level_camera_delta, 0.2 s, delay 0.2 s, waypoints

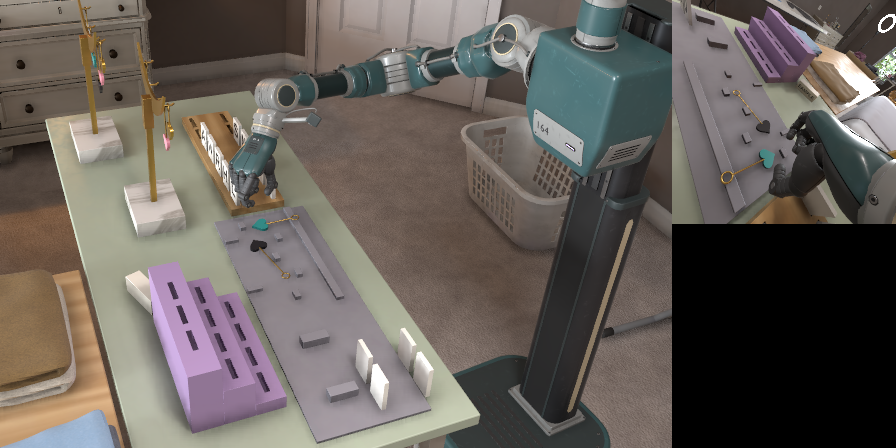R -111 941 1366, 7 99 -10, -51 -5 -86, 26, tips 17 19 107, 16 75 108, 7 44 74, -10 40 66, -21 39 59. Base. Camera 1786, 3 59 81, 100 -5 0

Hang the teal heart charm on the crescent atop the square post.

R501519498508490504499i500500500m500500499r500500500l500500500 B500499500
